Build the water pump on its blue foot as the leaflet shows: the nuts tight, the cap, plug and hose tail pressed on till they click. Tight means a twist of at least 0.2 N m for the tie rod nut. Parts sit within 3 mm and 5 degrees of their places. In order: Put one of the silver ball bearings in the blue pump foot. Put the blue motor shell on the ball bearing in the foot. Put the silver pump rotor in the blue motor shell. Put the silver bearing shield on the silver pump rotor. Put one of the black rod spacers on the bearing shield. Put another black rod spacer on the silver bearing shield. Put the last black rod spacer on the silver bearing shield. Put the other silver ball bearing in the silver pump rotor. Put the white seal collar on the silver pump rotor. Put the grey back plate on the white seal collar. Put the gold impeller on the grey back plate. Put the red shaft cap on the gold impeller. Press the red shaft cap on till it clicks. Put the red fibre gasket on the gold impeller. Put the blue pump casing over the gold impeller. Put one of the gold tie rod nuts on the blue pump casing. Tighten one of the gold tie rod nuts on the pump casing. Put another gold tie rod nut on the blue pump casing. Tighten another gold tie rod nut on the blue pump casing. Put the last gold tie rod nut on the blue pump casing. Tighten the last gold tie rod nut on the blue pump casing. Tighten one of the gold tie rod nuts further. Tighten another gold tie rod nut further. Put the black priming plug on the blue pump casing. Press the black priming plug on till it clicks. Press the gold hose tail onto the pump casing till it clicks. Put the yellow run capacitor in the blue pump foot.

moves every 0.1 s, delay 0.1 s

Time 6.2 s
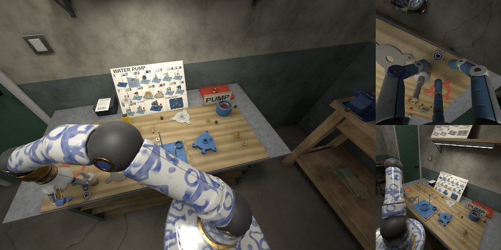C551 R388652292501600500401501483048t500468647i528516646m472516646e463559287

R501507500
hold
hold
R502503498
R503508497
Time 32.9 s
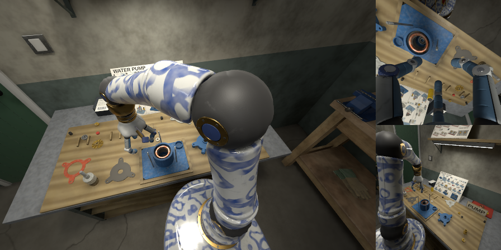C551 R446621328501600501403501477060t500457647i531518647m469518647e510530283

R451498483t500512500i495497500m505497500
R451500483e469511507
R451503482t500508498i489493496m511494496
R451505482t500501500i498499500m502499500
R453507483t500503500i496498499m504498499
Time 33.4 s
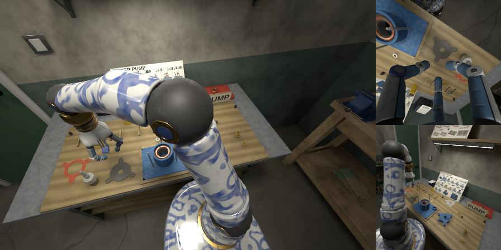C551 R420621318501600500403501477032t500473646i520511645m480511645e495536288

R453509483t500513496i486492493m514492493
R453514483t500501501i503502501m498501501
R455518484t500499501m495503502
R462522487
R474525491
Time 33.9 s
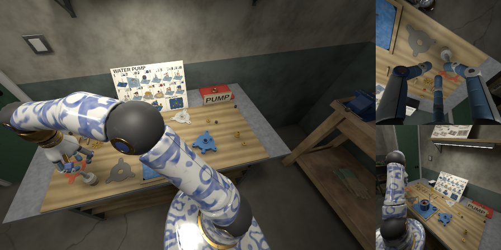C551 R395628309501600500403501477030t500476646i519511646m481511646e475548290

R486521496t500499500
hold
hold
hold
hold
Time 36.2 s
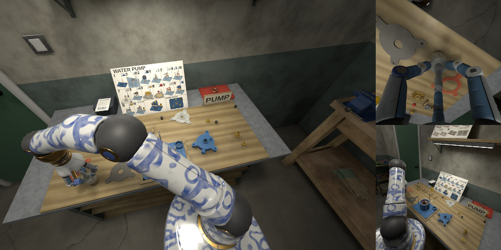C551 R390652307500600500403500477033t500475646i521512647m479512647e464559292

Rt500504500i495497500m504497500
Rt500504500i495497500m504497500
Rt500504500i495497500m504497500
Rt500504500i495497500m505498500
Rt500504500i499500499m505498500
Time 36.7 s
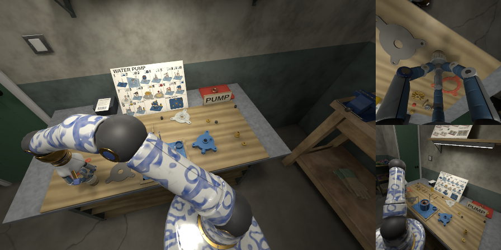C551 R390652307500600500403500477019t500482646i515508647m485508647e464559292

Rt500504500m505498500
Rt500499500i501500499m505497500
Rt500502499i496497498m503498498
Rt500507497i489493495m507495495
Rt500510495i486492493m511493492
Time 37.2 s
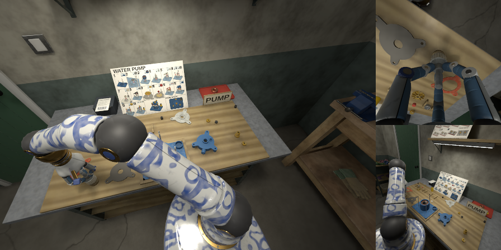C551 R390652307500600500403500477015t500483647i515508647m490506647e464559292

hold
R500497500t500509496m511494494
R500486500
R502472501t500510496i486492493m512494493
R509461503t500511495i485491492m513493492
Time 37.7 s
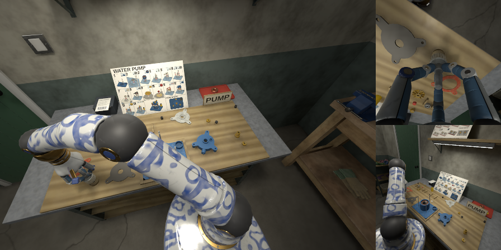C551 R390648307500600500403500477012t500485646i514508646m490506646e465558292

R517455505t500513494i483490491m515492491
R526456508i484490490
R534460512
R539465514
R541469514
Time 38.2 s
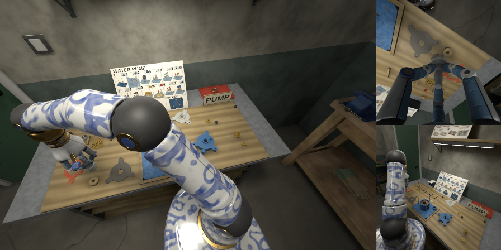C551 R402627312499600501403499477012t500485646i513508647m490506646e478546291

R542472515
R544474516
R546476516
R547479516
R547482517
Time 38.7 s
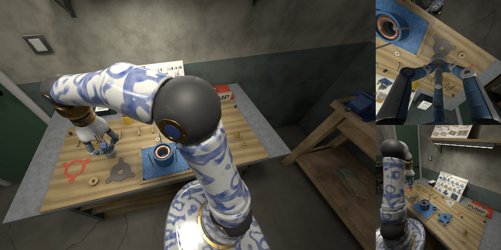C551 R425613320499600501403499477012t500485646i513508647m490506646e497535287

R548485517
R549490518
R549495518
R548503518
R547512517
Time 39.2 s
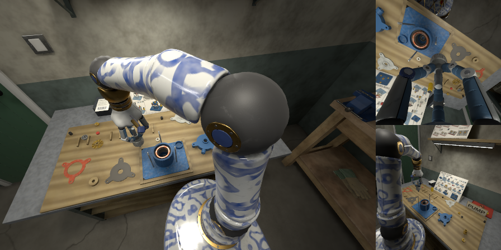C551 R451608330499600500403499477012t500485646i513508647m490506646e513529280

R538525514i484489490m515493492
R529535510
R517537506
R508531503
R502517501
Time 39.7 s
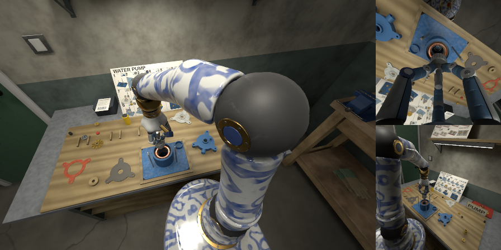C551 R467625335499600500403499477012t500485646i513508647m490506646e517528279

R500504500
hold
hold
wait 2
R500507500
R500515500500500499500
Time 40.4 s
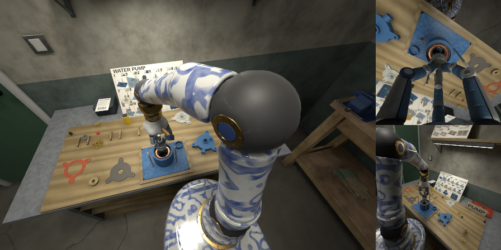C551 R467628336500600500403500477012t500485646i513508647m490506646e516529281

R500519500
R500518500
R500514500
R500510500
R501508500
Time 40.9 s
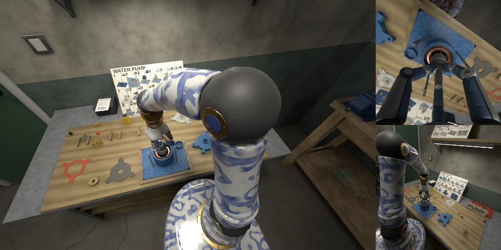C551 R467637336500600500403500477012t500485646i513508647m490506646e513530285

R501508500
R500511500t499513493i483489489m514494491
R500513499
R500511499
R500508500
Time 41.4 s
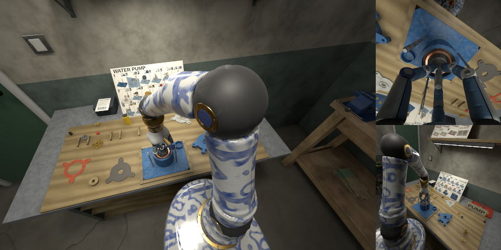C551 R467644336500600500403500477012t500485646i513508647m490506646e511531288

R500507500
R500508500
R500504500
R501500500
hold
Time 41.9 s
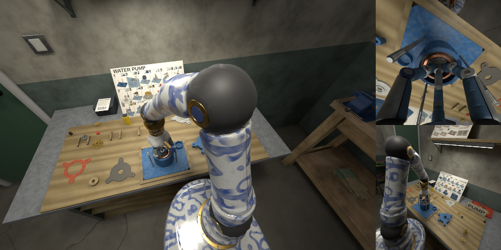C551 R467648336500600500403500477012t500485646i513508647m490506646e509532290

R500499500
R500500500t499509495i487491492m511495494
Rt500503499i495497498m504498499
Rt500499500i501500500m499500500
Rt500499500i501501500m499501500
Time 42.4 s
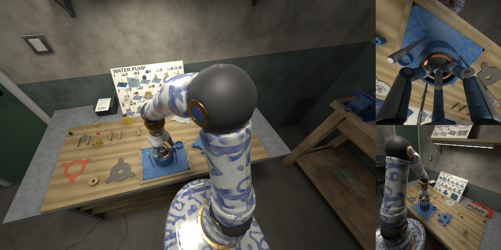C551 R467648336500600500403500477012t500485646i513508647m490506646e509532290

Rt500498500i502501500m499501500
Rt500498500m498501500
Rt500496500i503502500m497502500
Rt500498500i502501500
Rm496502500
hold
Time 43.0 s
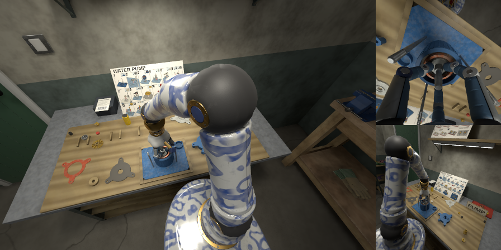C551 R467648336500600500403500477021t500480647i517511647m486508647e509532290

R500498500m497501500
R500487500t500499500m498501500
R500475500
R500467499
R500466499
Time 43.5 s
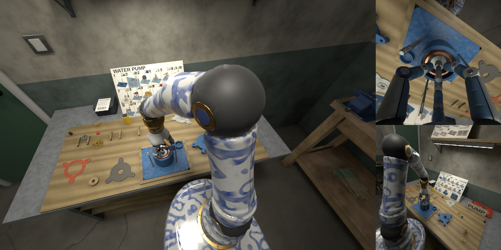C551 R467643336500600500403500477024t500480647i517511647m483510647e511531287

R500477500
hold
hold
hold
R501485500t500497500i503501500m498501500
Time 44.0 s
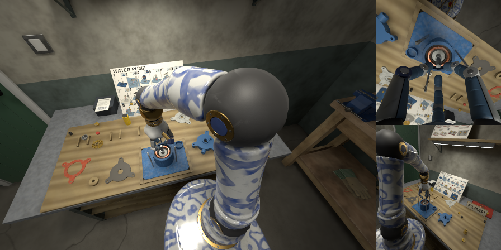C551 R467633336500600500403500477025t500479647i517511647m482510647e514529283

R502472504t500492500i508504500m493504500
R506473519t500487500i512506500m488507500
R511483537t500484500i515508500m485509500
R514496548499501500500t500482500i516509500m484509500
R515507550500501500500t500482500i517510500m483510500
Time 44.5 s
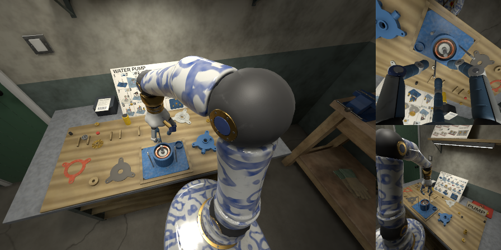C551 R470623344500600500403500477049t500467647i528516647m472516647e515529284

R515514551t500482500i517510500m483510500e485512533
R515517550501501500500t500485500i514508500m486508500
R514520549t500491500
R514522548
R514524547501501500500
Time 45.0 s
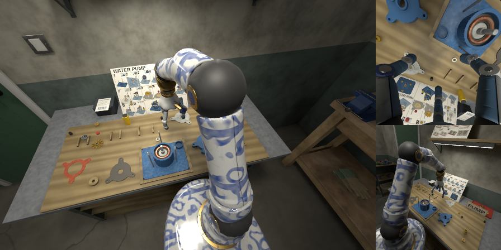C551 R477630371500600499402500479099t500442647i550529647m450529647e508537303

R514526546
R513528546
R513530545
R512534542502501500500
R510536537
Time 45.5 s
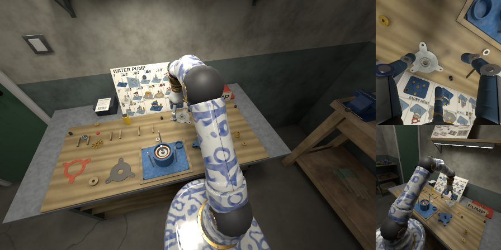C551 R484644396500600499402500479101t500441647i551529647m449529647e506551324

R507535527501501500500
R505531517
R502519508
hold
hold
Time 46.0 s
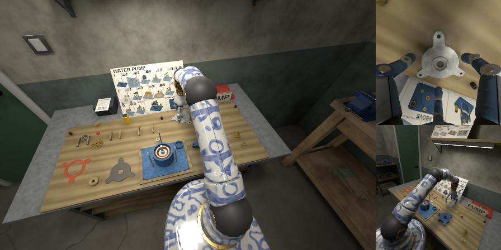C551 R488661409500600499402500481101t500441647i551529647m449529647e506565336

hold
R497505500
R494511500501500500500
R495514500
R499514500
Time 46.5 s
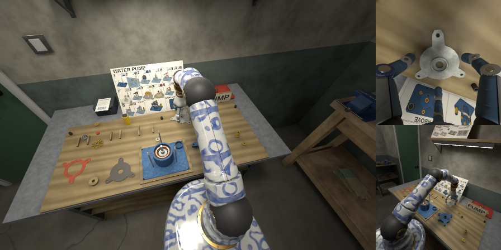C551 R487663409500600500402500481101t500441647i551529647m449529647e505566336

R500509500
R500503500
hold
hold
Rt500507500i497498500m504498500
hold
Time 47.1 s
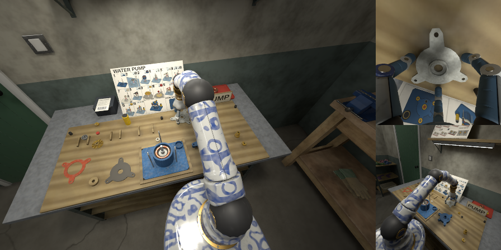C551 R486667409500600501402500481101t500441647i551529647m449529647e505568337

Rm504498500
Rt500497500i497498500m504498500
Ri501501500m504498500
Rm504498500
Rm504497500
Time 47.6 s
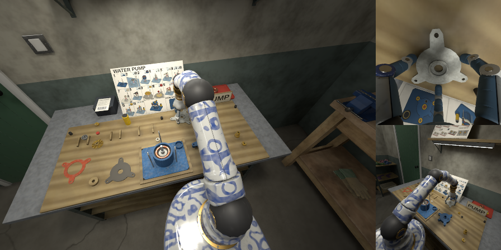C551 R486667409500600501402500481094t500443647i549528647m456526647e505568337

Rm504497500
Rm504497500
Rt500507500i493496500m507496499
hold
Rt500508499i492495499m506497499
Rt500507499i492495499m506497499
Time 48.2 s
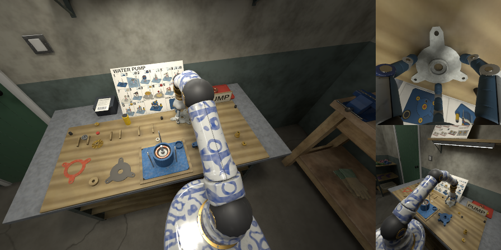C551 R486667409500600501402500481087t500446647i548528647m461523646e505568337

Rt500507499i492495499m506497499
Rt500507500i491495500m507496500
Rt500506500i491495500m508496499
R501500500t500506500i490495500m509495499
R501498500t500507499i490494499m510494498
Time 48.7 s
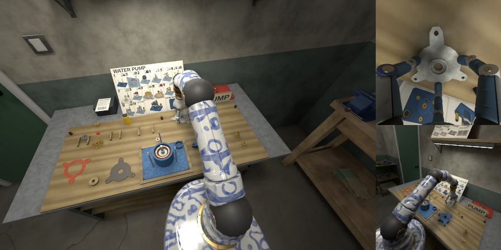C551 R486666409500600501402500481077t500453646i543525646m463521646e505568338

R500490500t500508499i489494499m511494498
R500479499500498500500t500509499i488493498m512493497
R498468494500495500500t500510499i487492498m513492497
R497458486500493500500t500511498i485492498m515492496
R494454477500492500500t500512498i484491498m516491496
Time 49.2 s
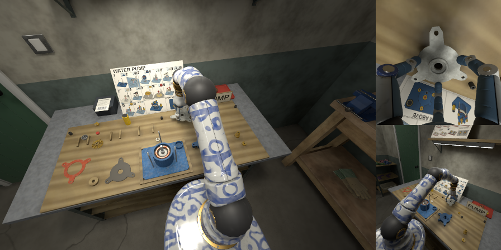C551 R486658408500600500403500477076t500453646i543524646m464521646e506563335

R492456470500491500500t500513498i483490497m517490495e500467469
R490460464500491500500t500514498i481490497m518489495
R489464460499491500500t500515497i480489496m519489494
R489467458499490499500t500516497i479488496m520488494
R488470456499490499500t500517497i478488495m521487493
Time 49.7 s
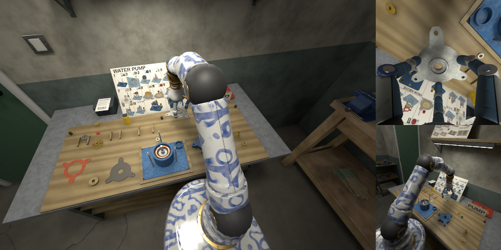C551 R482636391499600501408500462076t500453646i543524647m464521646e507546318

R487473454499491500500t500518497i476487495m522487493
R487476453499491500500t500519496i475486494m523486492
R486479451499491500500i474485493m525485491
R486482450499491500500t500520496i473485493m526485491
R486487449499489500500t500521495i472484492m527484490
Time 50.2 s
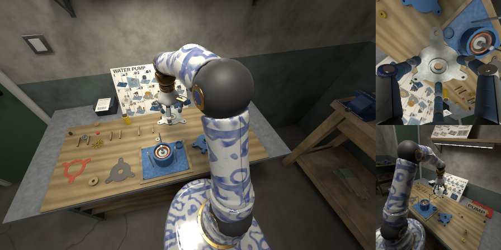C551 R475622367500600502415501447076t500453646i543524647m464521646e512534297

R486493448499487500500t500522495i471484492m528484489
R488502455499490500500t500523494i470483491m529483488
R491514467t500524494i468482490m530482488
R494516482499500500500
R498508493
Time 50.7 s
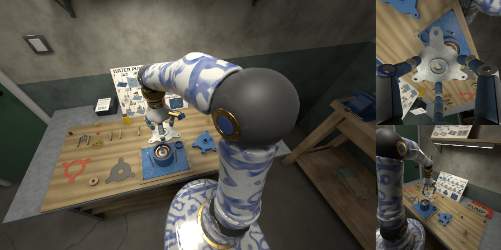C551 R469621343500600501425501433076t500453646i543524647m464521646e517529282

R500501498
hold
hold
R497501495499501500500
R495503490
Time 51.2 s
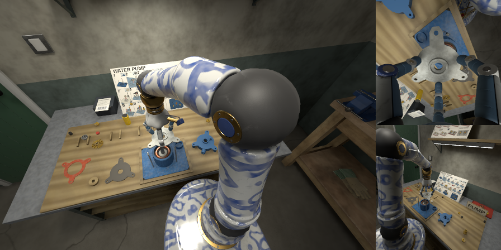C551 R469624341499600501425500434076t500453646i543524647m464521646e517529282

R493503489
R494503490
R496506493499501500500
R499508497
R500508500500500500500
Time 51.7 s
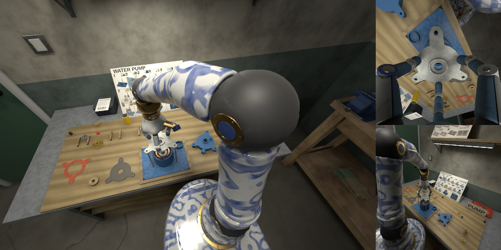C551 R466627336500600500424499435076t500453646i543524647m464521646e516529281

R500506501
R500503500
hold
hold
hold
R500502500
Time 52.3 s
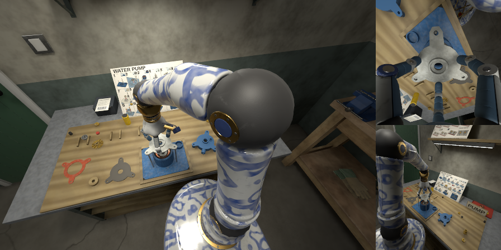C551 R466629336500600500424500435076t500453646i543524647m464521646e515529282

R500505500
R500506500
R500506500
R500506500
R500505500
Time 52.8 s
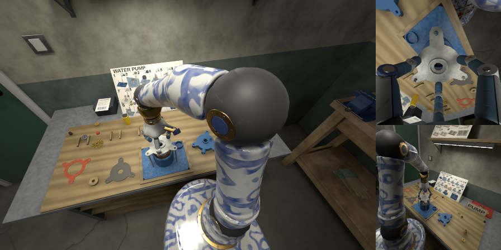C551 R466632336500600500424500435076t500453646i543524647m464521646e515529283

R501503500
hold
R500502500
hold
hold
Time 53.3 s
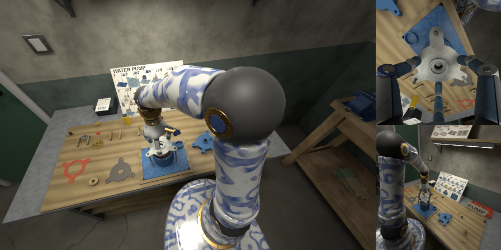C551 R466633336500600500424500435076t500453646i543525647m464521647e514530284

hold
R500506500
R500512500
R500514500
R500513500
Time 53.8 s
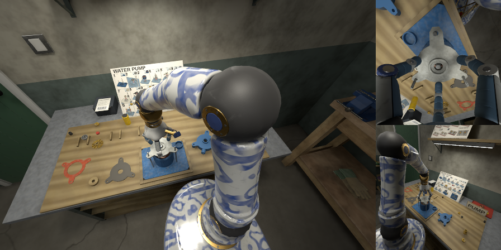C551 R466637336500600500424500435076t500453646i543525647m464521647e513530285

R500513500
R500513500
R500512499
R500510500
R500505500
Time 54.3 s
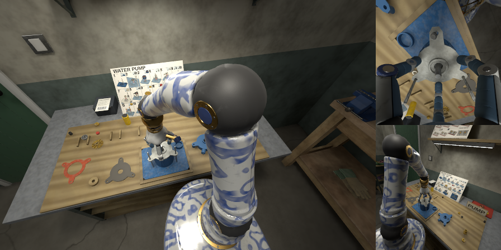C551 R466644336500600500424500435076t500453646i543524647m464521647e511531288

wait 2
R500501500t500521495i471484492m527484489
Rt500510499i484491498m512493497
Rt500497500i499500500m495503500
Rt500492500i504503500m488506500
Rt500491500i505504500m487508500
Rt500491500i506504500m490506500
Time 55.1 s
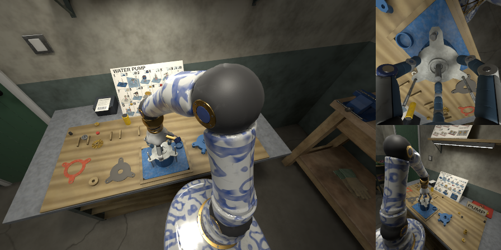C551 R466644336499600499424499435080t500451646i543524647m461523647e510531289

Rt500496500i506504500m496502500
Rt500500501m499500500
R500497500t500501500i501501500m501499500
R500490500i499499500
R500489499t500501500i498499500m501500500
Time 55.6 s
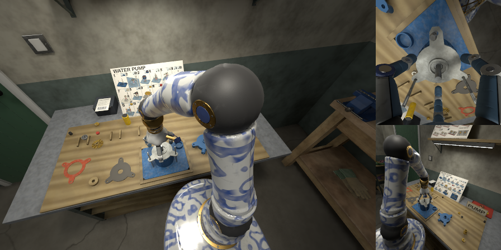C551 R466644336500600500424500435096t500444647i550529647m452528647e511531289

R501494499
hold
R500499501
hold
R500492502500501500500t500504500i495497500m504497500
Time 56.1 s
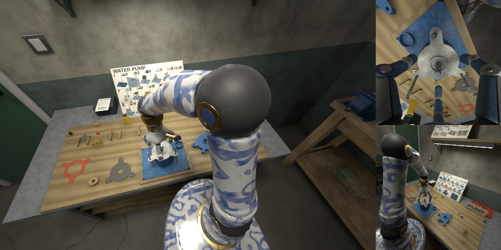C551 R466641336500600500424500435094t500445647i548528647m452528647e512531287

R499478505500503500500t500510500i490494500m509494500
R498467514500505500500t500510500i490494500m510494500
R497463528500506500500t500510500i490494500m510494500
R495468541500506500500t500512500i490494500m511494500
R494476550500507500500t500512500i490494500m511494500
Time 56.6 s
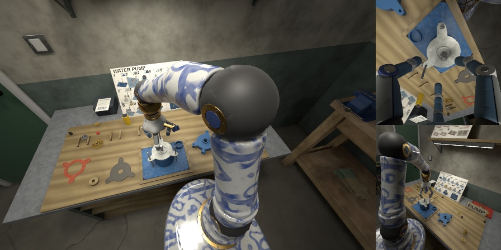C551 R465629342499600500420500440072t500455647i538522647m462522647e513530287

R493486554500507500500t500512500i490494500m511494500
R493495556500507499500t500513500i489494500m511494500
R493504556500507499500t500504499i496498499m504498499
R492510555501507500500t500511496i487492495m514492494
R492517553501507501500t500503500i497498500m503498500
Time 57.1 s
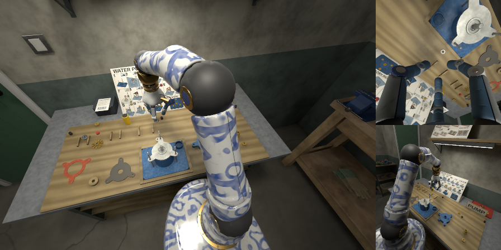C551 R461622370501600499413500451038t500473647i524514647m476514647e505539306

R493524552501507501500t500506499i493496498m507496498e481535539
R494531548501507500500t500512495i486492493m514492493
R494537542501507500500t500498501i502501501m497501501
R495544535501507500500
R496549528501507500500m490506505
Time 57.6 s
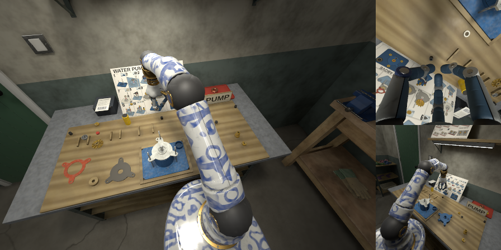C551 R457636396500600498407500463011t500484643i511506641m489506641e495559327

R497549519502506500500
R499544510
R500531504501502501500
R500514501
R500503500
